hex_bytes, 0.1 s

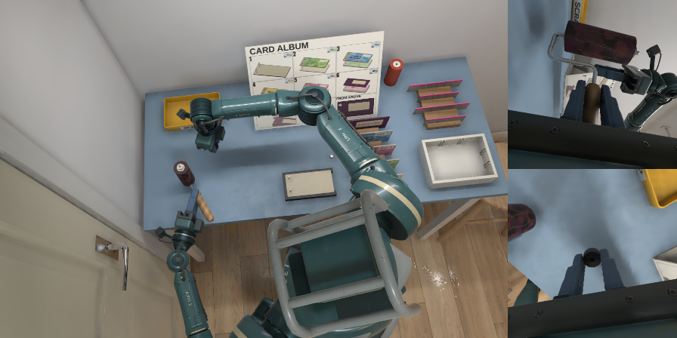R -215 1202 571, 0 100 -1, 25 1 97, 24. L -269 1225 415, 21 2 98, 0 -100 2, 21. Base. Camera 2119, -7 93 37, 100 7 0

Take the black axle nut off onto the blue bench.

7DA84290A7ED80E80FFF6800800800800800800FEF800800800
